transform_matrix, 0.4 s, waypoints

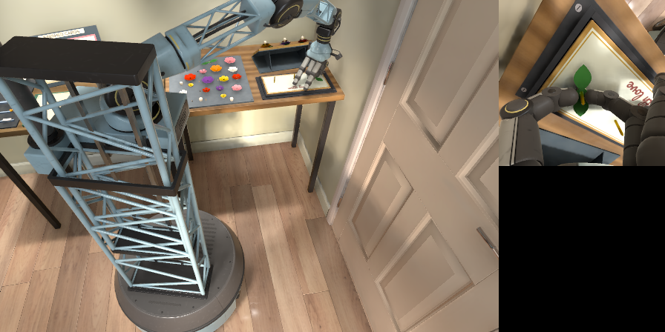R 723 -564 823, -7 6 -100, -80 60 9, 9, tips 0 -17 158, 30 114 166, 0 14 161, -30 114 166. Camera -615 -398 1691, 65 7 -75, 11 -99 0
matrix: -0.601 -0.796 -0.074 0.723 -0.799 0.599 0.058 -0.564 -0.002 0.094 -0.996 0.823; gripper: 0.009; thumb: 0.000 -0.017 0.158; index: 0.030 0.114 0.166; middle: 0.000 0.014 0.161; ring: -0.030 0.114 0.166

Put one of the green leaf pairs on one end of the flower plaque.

matrix: -0.602 -0.795 -0.073 0.722 -0.799 0.599 0.058 -0.564 -0.002 0.094 -0.996 0.823; gripper: 0.005; thumb: 0.000 -0.016 0.158; middle: 0.000 0.013 0.161
